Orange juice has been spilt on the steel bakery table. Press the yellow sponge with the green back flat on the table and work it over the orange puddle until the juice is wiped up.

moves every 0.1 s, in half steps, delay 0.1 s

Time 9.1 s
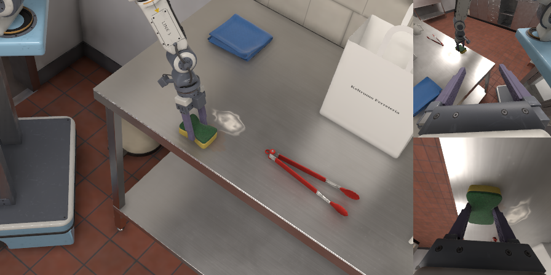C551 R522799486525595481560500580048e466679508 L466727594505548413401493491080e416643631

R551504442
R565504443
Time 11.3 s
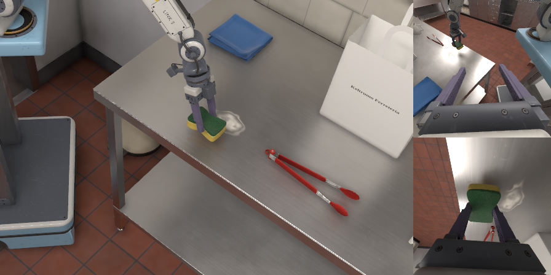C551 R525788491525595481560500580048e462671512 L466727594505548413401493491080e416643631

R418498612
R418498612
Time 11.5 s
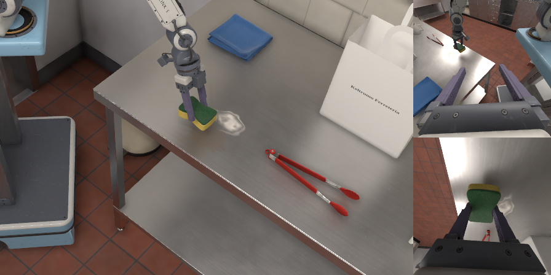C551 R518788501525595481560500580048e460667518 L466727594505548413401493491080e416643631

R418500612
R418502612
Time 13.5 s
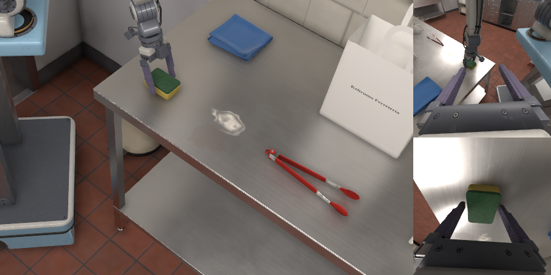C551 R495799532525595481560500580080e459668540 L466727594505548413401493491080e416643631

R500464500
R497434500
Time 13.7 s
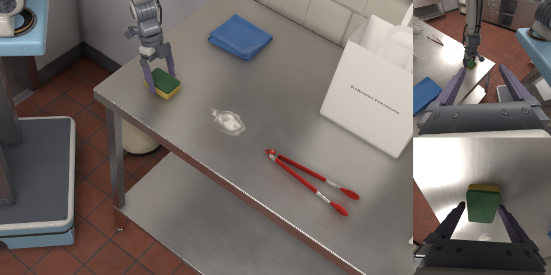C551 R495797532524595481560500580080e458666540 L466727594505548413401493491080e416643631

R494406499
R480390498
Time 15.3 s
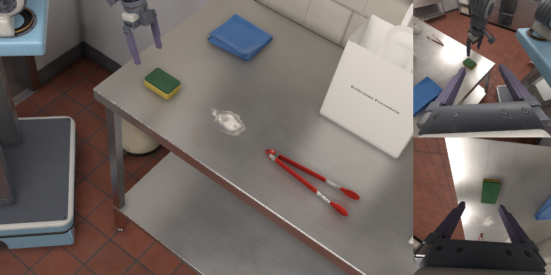C551 R484769531525595481560500580080e433644535 L466727594505548413401493491080e416643631

hold
hold
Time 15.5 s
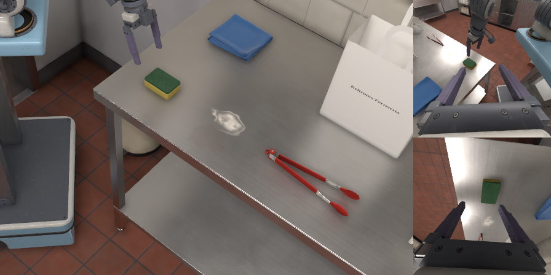C551 R484769531525595481560500580080e433644535 L466727594505548413401493491080e416643631

hold
hold
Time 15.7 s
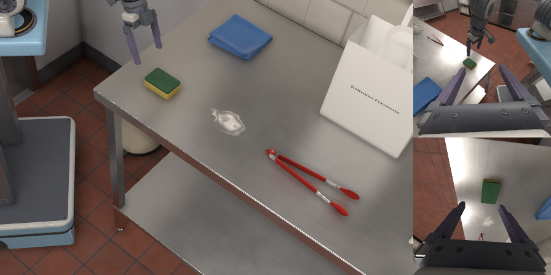C551 R484769531525595481560500580080e433644535 L466727594505548413401493491080e416643631

hold
hold
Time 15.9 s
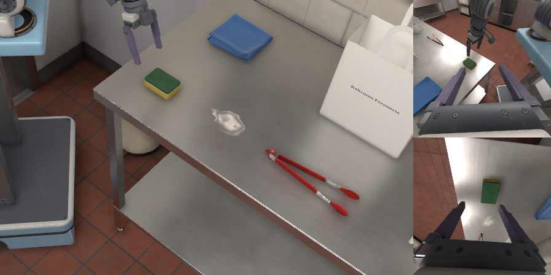C551 R484769531525595481560500580080e433644535 L466727594505548413401493491080e416643631

hold
hold
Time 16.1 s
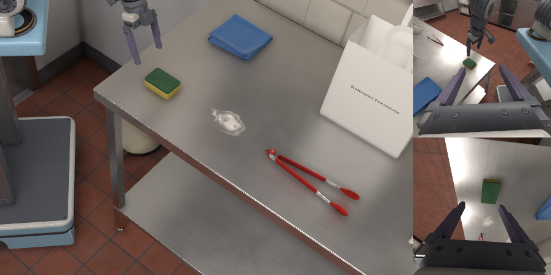C551 R484769531525595481560500580080e433644535 L466727594505548413401493491080e416643631

done
